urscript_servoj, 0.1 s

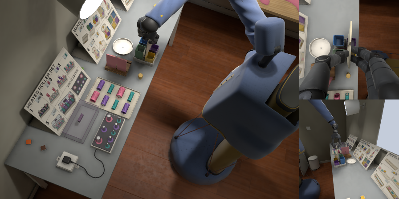R joints 132 -3 -127 105 -72 31 -16, 682 18 229, 7 -41 -91, -96 -29 5, 0, tips 0 -10 176, 15 11 177, -15 11 177. Torso joints 583. Base. Camera 78 1014 1680, 21 -41 -89, -78 -62 10
servoj([2.3044, -0.0471, -2.2091, 1.8287, -1.2496, 0.5478, -0.2722])
rq_move(255)
set_thumb([0.000, -0.010, 0.176])
set_index([0.015, 0.011, 0.177])
set_middle([-0.015, 0.011, 0.177])
set_torso([0.583])
set_base([0.000, 0.000, 0.0000])

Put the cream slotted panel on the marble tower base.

servoj([2.3017, -0.0525, -2.2141, 1.8229, -1.2480, 0.5380, -0.2794])
set_thumb([0.000, 0.009, 0.166])
set_index([0.015, -0.003, 0.171])
set_middle([-0.015, -0.003, 0.171])
set_base([0.000, 0.000, 0.0003])
